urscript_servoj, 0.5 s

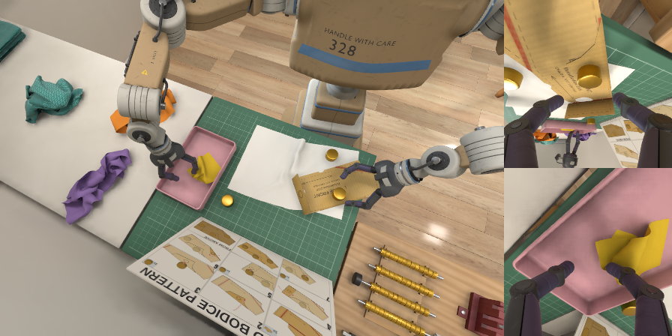R joints 112 47 -124 63 -65 24 -18, 507 -460 820, 17 13 -98, -61 80 0, 40, tips 0 -26 146, 0 31 148. L joints 89 29 -86 100 -54 -2 -4, 448 35 840, 17 -59 -79, 96 29 0, 62, tips 0 40 146, 0 -39 146. Torso joints 384. Base. Camera 674 -141 1522, -32 -15 -94, -24 97 -7
servoj([1.9514, 0.8150, -2.1672, 1.0924, -1.1265, 0.4269, -0.3143]) # right
rq_move(174) # right
set_thumb([0.000, -0.026, 0.146]) # right
set_index([0.000, 0.031, 0.148]) # right
servoj([1.5506, 0.5018, -1.4996, 1.7475, -0.9509, -0.0293, -0.0693]) # left
rq_move(130) # left
set_thumb([0.000, 0.040, 0.146]) # left
set_index([0.000, -0.039, 0.146]) # left
set_torso([0.384])
set_base([0.000, 0.000, 0.0000])

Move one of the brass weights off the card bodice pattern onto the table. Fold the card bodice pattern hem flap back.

servoj([2.1252, 0.8136, -2.1073, 1.1862, -1.2939, 0.4288, -0.2377]) # right
rq_move(181) # right
set_thumb([0.000, -0.027, 0.146]) # right
set_index([0.000, 0.026, 0.147]) # right
